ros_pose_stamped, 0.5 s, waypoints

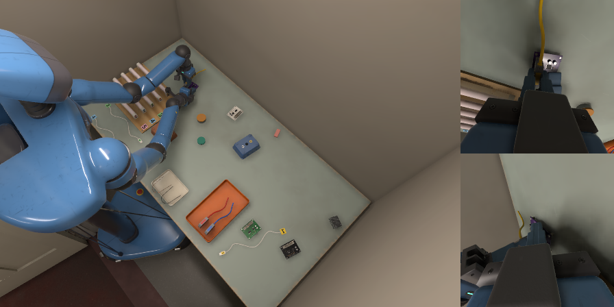R 643 207 20, 78 37 -50, -46 -20 -87, 0. L 642 249 49, -1 1 -100, 26 -97 -1, 13. Base. Camera 101 -717 1416, 29 32 -90, 76 -66 1
right_pose: {position: {x: 0.6434, y: 0.2068, z: 0.0200}, orientation: {x: -0.728, y: 0.469, z: -0.262, w: 0.426}}
right_gripper: {position: 0.0000}
left_pose: {position: {x: 0.6425, y: 0.2491, z: 0.0493}, orientation: {x: -0.991, y: -0.130, z: 0.007, w: 0.006}}
left_gripper: {position: 0.0133}
base: {forward: 0.0000, left: 0.0000, turn_left: 0.000}

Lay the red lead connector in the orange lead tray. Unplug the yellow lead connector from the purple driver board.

right_pose: {position: {x: 0.6405, y: 0.2009, z: -0.0088}, orientation: {x: -0.743, y: 0.476, z: -0.253, w: 0.397}}
left_pose: {position: {x: 0.6439, y: 0.2487, z: 0.0516}, orientation: {x: -0.991, y: -0.127, z: -0.046, w: 0.006}}
left_gripper: {position: 0.0000}
base: {forward: 0.0000, left: 0.0001, turn_left: 0.000}
